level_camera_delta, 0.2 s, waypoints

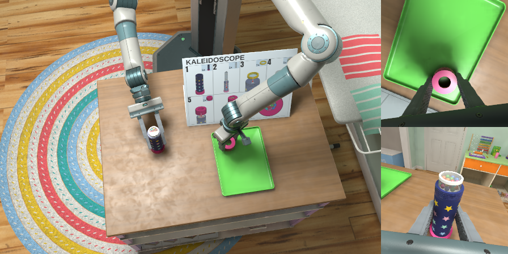R -138 1320 508, 29 42 -86, -95 0 -32, 46. L 135 1367 529, 0 100 0, -77 0 -64, 55. Base. Camera 1395, -1 92 40, 100 1 0

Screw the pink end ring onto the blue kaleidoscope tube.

R500501500500500500490 L500498500500500500490 B500500500
